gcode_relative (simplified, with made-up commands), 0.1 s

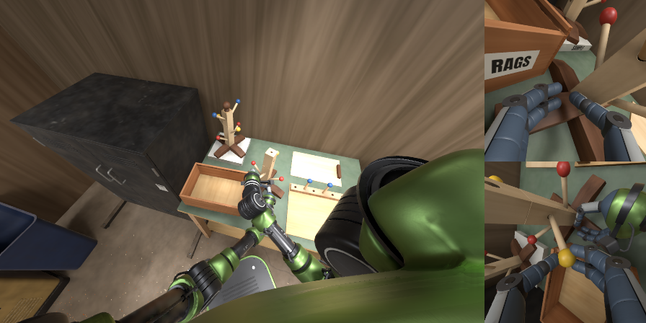R 438 -220 215, 45 -34 -83, -82 20 -53, 12, tips 0 -15 144, 12 14 146, -12 14 145. L 467 -272 62, 91 -10 -40, 10 -88 46, 9, tips 0 14 145, 12 -13 147, -12 -12 147. Camera 97 -25 882, 56 -22 -80, -36 -93 0

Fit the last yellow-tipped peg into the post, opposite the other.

T1 G91 G1 X1.3 Y-1.8 Z1.6 A1.1 B0.8 C0.0 S0.0
T2 G91 G1 X0.0 Y0.0 Z0.0 A0.0 B0.0 C0.0 S17.7
